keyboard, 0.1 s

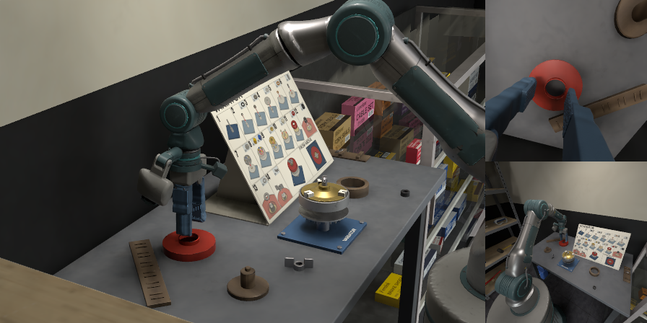R -126 662 1265, -3 100 -7, -37 -7 -93, 50. Base. Camera 719, 0 38 93, 100 1 0

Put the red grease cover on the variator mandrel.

> a1 f2 s1 x3
